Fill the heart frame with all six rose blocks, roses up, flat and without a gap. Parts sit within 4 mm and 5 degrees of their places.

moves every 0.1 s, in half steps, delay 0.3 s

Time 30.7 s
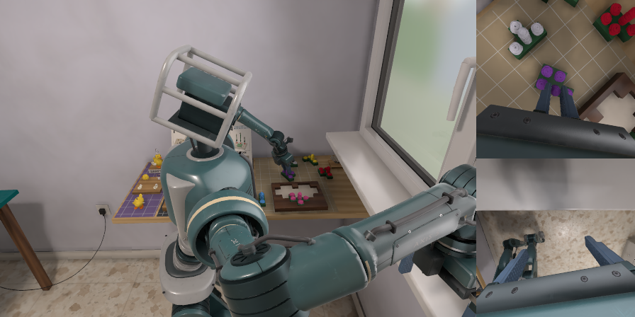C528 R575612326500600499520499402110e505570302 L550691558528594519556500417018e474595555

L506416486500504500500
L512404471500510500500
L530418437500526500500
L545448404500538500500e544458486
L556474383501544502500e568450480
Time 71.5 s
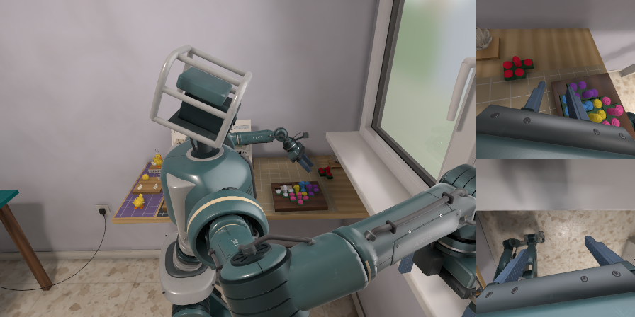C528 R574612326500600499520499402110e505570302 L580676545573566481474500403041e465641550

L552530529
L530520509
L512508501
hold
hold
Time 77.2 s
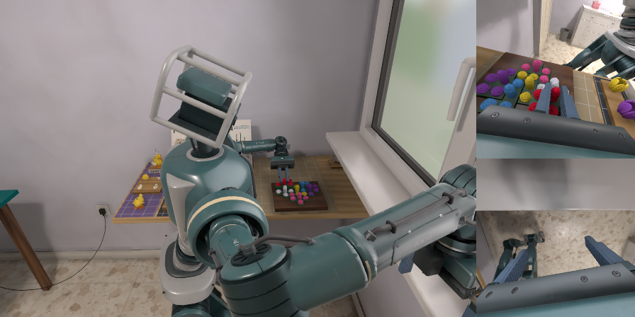C528 R575612326500600499520499402110e505570302 L542684522499547412400500501018e472648546

hold
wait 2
L499504503
L499510503
L501510502
L500508500
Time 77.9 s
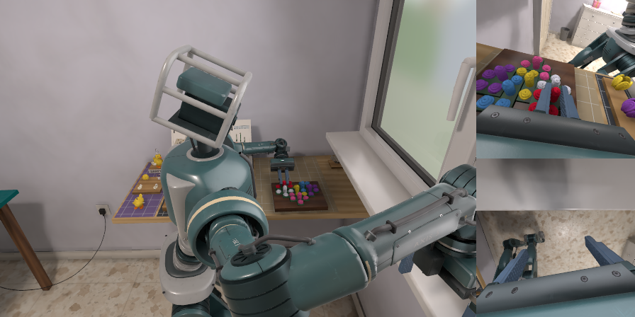C528 R575612326500600499520499402110e505570302 L541685522499547412400500501018e472649546

L500504500
hold
hold
L500500500500498500511
hold
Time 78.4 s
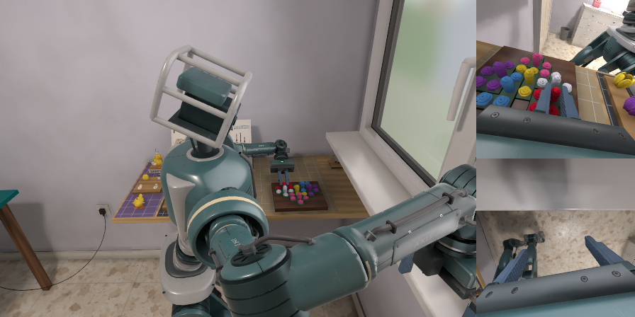C528 R575612326500600499520499402110e505570302 L541687522499547412400500501018e472649546

hold
hold
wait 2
L500480500
L500456500
L497428499
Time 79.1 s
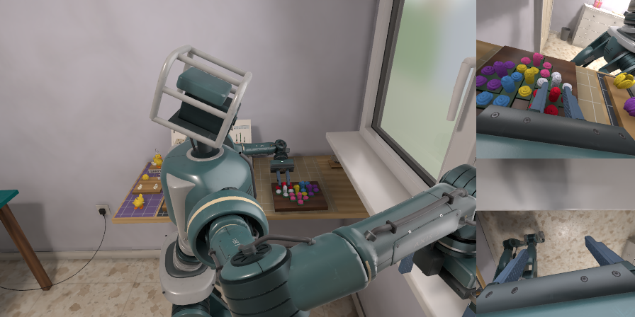C528 R575612326500600499520499402110e505570302 L541687522500547412400500500029e472649546

L494410497500500500540
L478398484500500500540
L462406475498500501540
L457430473498502501540
L462456475497500499540
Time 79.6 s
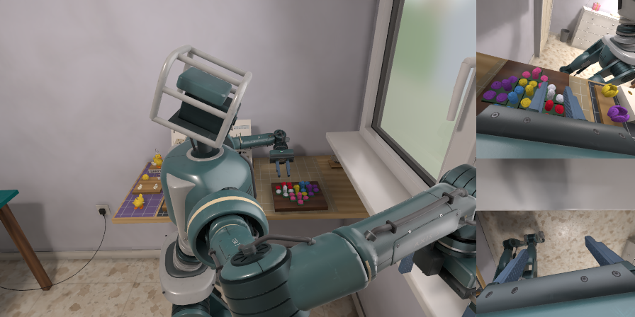C528 R575612326500600499520499402110e505570302 L540668521500547412400500500041e467641550

L466470477499500498540e460430514
L466472477500500500540e463432511
L467472477500502500533e467468502
L468476478e469514492
L477486487498500501500e475524491
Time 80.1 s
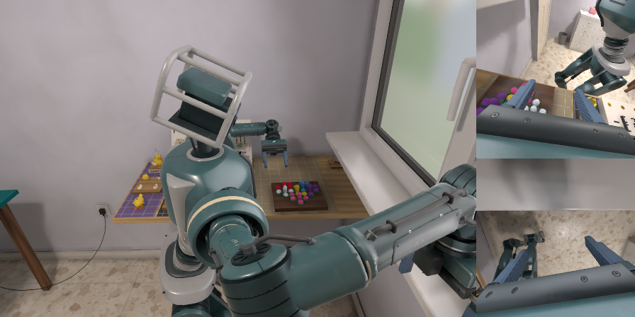C528 R575612326500600499520499402110e505570302 L529655514500547412400500500086e455624554

L489494497e488512495
hold
L500500500
hold
hold
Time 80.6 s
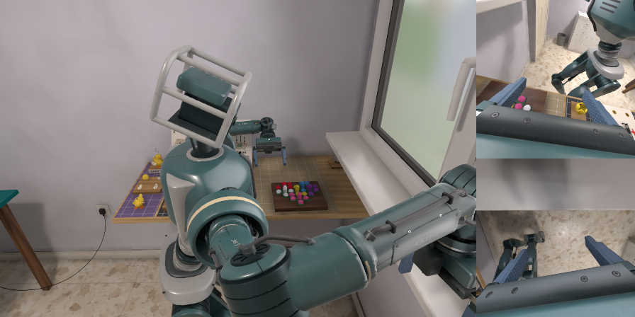C528 R575612326500600499520499402110e505570302 L525652511499547412400499500110e450626553

hold
hold
hold
hold
hold
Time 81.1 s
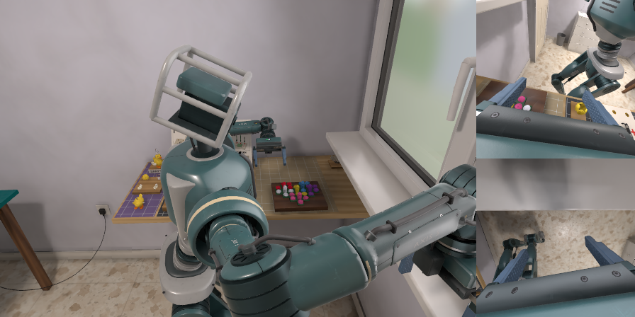C528 R575612326500600499520499402110e505570302 L525652511499546411400499501110e450626553

hold
hold
hold
hold
hold
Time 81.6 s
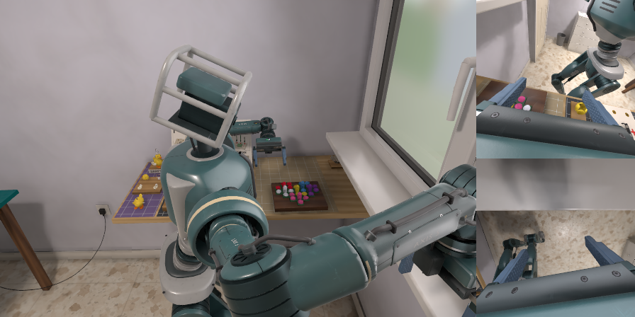C528 R575612326500600499520499402110e505570302 L525652511499546411400499501110e450626553

done
